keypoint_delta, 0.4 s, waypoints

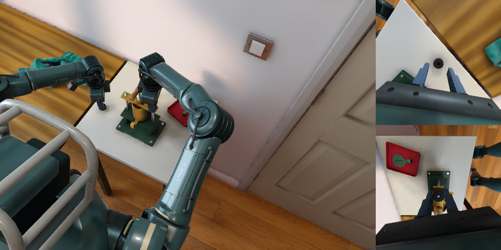R -40 933 604, 0 100 0, -22 0 -98, 28. L -250 1085 709, 0 100 0, -13 0 99, 45. Base. Camera 1138, 7 87 49, 100 -9 0

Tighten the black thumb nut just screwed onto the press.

R502502499500500470499500530 L500500500 B500500500
